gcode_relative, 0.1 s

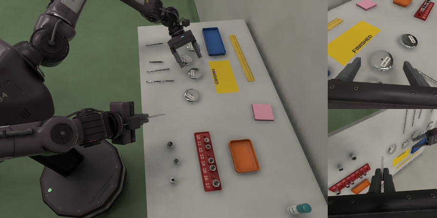R 403 249 1050, 12 70 -71, -49 66 57, 5. L 338 658 908, 76 -28 -59, -34 -94 0, 92. Camera 632 39 1623, -30 41 -86, 82 58 -1

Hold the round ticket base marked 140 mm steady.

T1 G91 G1 X0.0 Y0.0 Z0.0 A0.0 B0.0 C0.0 S0.0
